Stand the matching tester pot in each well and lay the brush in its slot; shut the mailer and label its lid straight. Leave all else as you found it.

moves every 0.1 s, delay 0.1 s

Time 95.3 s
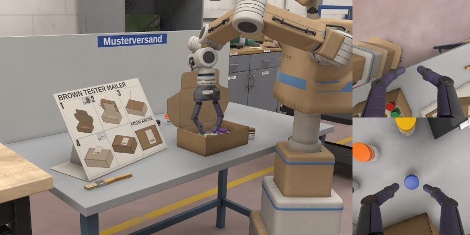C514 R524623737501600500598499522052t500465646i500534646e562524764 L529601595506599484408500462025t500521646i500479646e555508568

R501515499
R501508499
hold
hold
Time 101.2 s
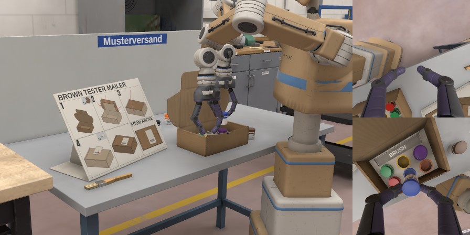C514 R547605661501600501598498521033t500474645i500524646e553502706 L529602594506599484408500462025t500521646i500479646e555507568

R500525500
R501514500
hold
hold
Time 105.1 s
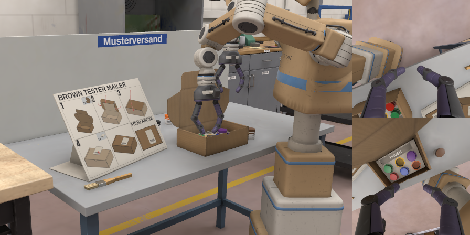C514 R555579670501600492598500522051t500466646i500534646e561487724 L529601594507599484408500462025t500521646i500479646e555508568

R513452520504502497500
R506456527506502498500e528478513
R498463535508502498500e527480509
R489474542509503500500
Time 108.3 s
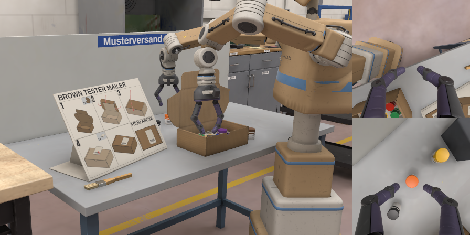C514 R492614747500599517600500504051t500466646i500534646e547530730 L529601594506599484408500462025t500521646i500479646e555508568

R504502499
R504511499
R504519499
R504521499
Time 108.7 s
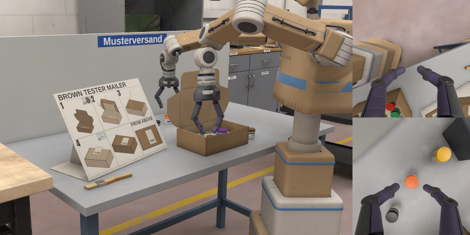C514 R493618747500599517600500504051t500466646i500534646e546531730 L529601594506599484408500462025t500521646i500479646e555508568

R504520499
R503518499
R503512498
R503505499
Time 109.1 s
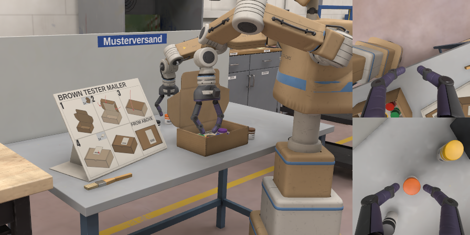C514 R493627747500599517600499504051t500466646i500534646e546539728 L529601594506599484408500462025t500521646i500479646e555508568

hold
hold
Rt500504500i500495500
hold
Rt500504500
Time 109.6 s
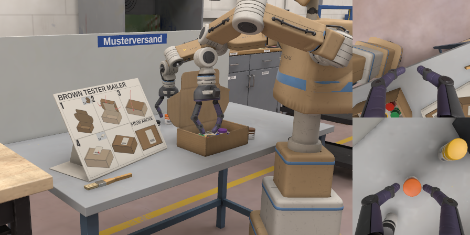C514 R493628747500598517600500504048t500468646i500532646e547541727 L529601594506599484408500462025t500521646i500479646e555508568

Rt500504500i500495500
Rt500504500i500495500
Rt500504500i500495500
Rt500504500i500495500
Rt500502500i500496499
Rt500507498i500488496
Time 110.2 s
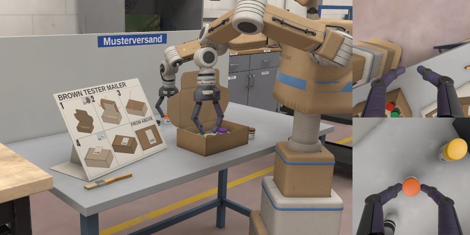C514 R493628747500598517600500504037t500473646i500527647e547541727 L529601594506599484408500462025t500521646i500479646e555508568

Rt500513496i500479493
Rt500515495i500478492
Rt500516495i500478493
hold
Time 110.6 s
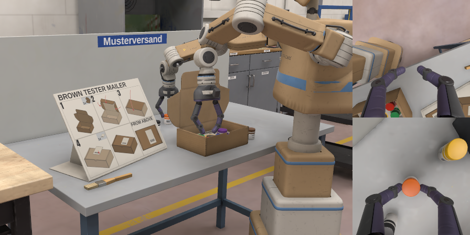C514 R492628747500598517600500504034t500474646i500524646e547541727 L529601594506599484408500462025t500521646i500479646e555508568

hold
hold
R504483499
R504468499
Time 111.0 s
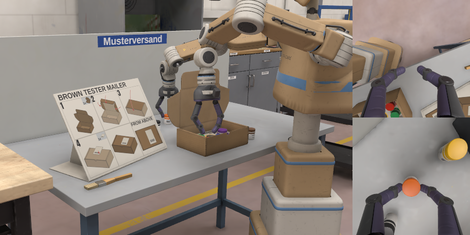C514 R492628747500598517600500504033t500475646i500525646e547541727 L529601594506599484408500462025t500521646i500479646e555508568

R504455499
R506446500
R512444502500499500500
R520446503500498500500
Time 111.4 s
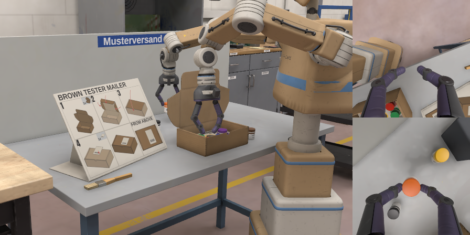C514 R492611747499598517600500504033t500475646i500525646e547526732 L529601594507599484408500462025t500521646i500479646e555508568

R529450505501497501500
R534453506502495501500e528460535
R536454506501495501500e529462527
R536454504500496500500e531462519
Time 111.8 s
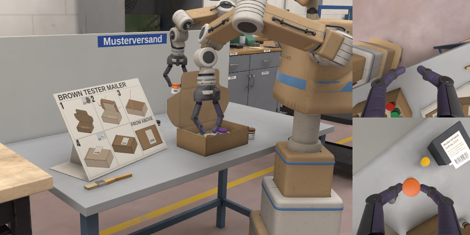C514 R502589750495598519599503510033t500475646i500525646e557507748 L529601594507599484408500462025t500521646i500479646e555507568

R536453500500496500500e531463512
R534454496499496500500e530466506
R535459488e529469501
R538466479498499499500e526475499
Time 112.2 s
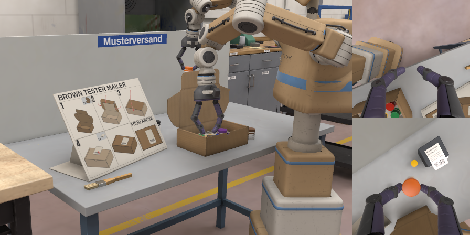C514 R517570750491598518598506517033t500475646i500525646e572491757 L529601594507599484408500462025t500521646i500479646e555507568

R539475469498500498500e522478496
R539485462498501497500e516482492
R538491459498502497500e510487492
R538494458497502497500e506491493
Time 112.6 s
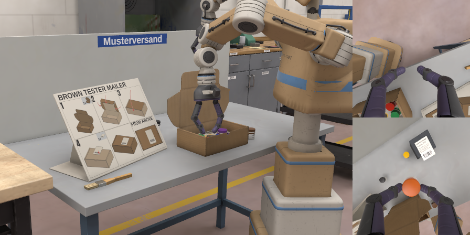C514 R533559739492598516598505517033t500475646i500525646e584481756 L529601594507599484408500462025t500521646i500479646e555508568

R539495457497503496500e503491491
R539496458497504495500e500492488
R539498456498503495500e498492486
R538501456498503494500
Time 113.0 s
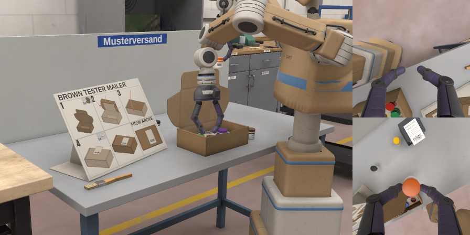C514 R549557721496599514599502513033t500475646i500525646e587476753 L529601594507599484408500462025t500521646i500479646e555508568

R534508455498502494500
R527516454498501495500
R516527457499500496500
R506536460
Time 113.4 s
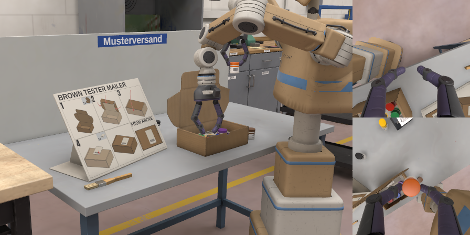C514 R563561703502599513599497511033t500475646i500525646e582474744 L529601594506599484408500462025t500521646i500479646e555508568

R499542463499499498500
R495543467499497499500
R494545469500496501500
R494545470501496503500
